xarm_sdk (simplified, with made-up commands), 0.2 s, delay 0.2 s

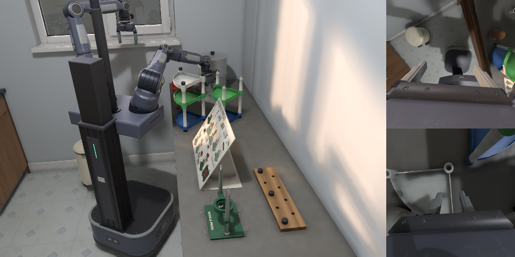R 619 -331 84, -6 -25 -97, -98 22 0, 40. L 415 163 443, 0 0 -100, 0 -100 0, 110. Base. Camera -1259 -1054 936, 79 37 -49, 41 -91 -3
right.set_servo_cartesian([619.4, -331.2, 83.9, 179.8, -15.1, -102.7])
right.set_gripper_position(307)
left.set_servo_cartesian([415.2, 163.2, 443.5, 180.0, 0.1, 0.0])
left.set_gripper_position(850)
base.move(0.0, 0.0, 0.0)

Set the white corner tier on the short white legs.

right.set_servo_cartesian([617.8, -334.5, 61.5, 179.8, -15.1, -102.7])
left.set_servo_cartesian([415.2, 163.0, 443.5, 180.0, 0.0, 0.0])
